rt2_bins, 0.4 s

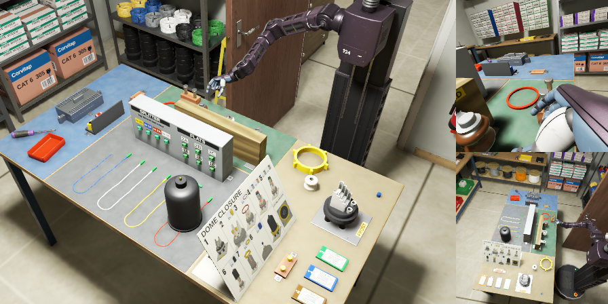R 457 -520 115, 77 5 -64, 6 -100 -1, 34, tips 13 8 105, 12 71 106, 5 36 62, -8 34 55, -18 33 50. Base. Camera 1737 542 1331, -57 -43 -70, -61 80 0

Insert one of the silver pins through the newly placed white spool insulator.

0 109 66 140 126 142 96 147 128 128 128 128 128 128 128 128 128 128 128 128 128 128 128 128 128 128
